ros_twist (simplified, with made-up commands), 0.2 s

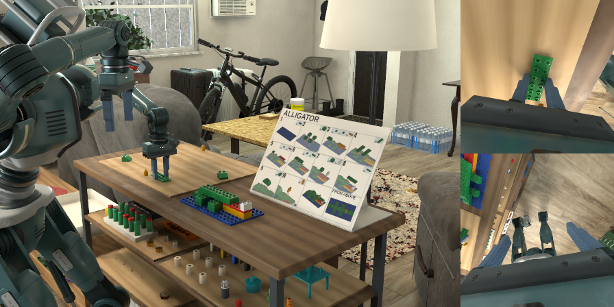R 332 -120 327, 0 0 -100, 0 -100 0, 110. L 263 371 25, -1 0 -100, -72 -69 0, 31. Base. Camera 825 -1292 590, -18 95 -27, 98 18 -1

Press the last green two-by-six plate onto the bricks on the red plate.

right_twist: {linear: {x: 0.000, y: 0.000, z: 0.000}, angular: {x: 0.00, y: 0.00, z: 0.00}}
right_gripper: {position: 0.110}
left_twist: {linear: {x: 0.019, y: -0.021, z: 0.115}, angular: {x: 0.00, y: 0.00, z: 0.00}}
left_gripper: {position: 0.000}
cmd_vel: {linear: {x: 0.000, y: 0.000}, angular: {z: 0.00}}
